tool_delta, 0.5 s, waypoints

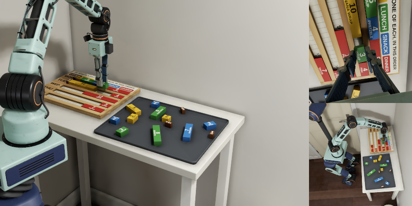R -210 769 1690, 0 100 -1, 44 1 90, 25. Base. Camera 845, 1 46 89, 100 -1 0

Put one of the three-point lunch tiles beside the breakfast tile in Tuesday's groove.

R516499503500501509489 B500500500
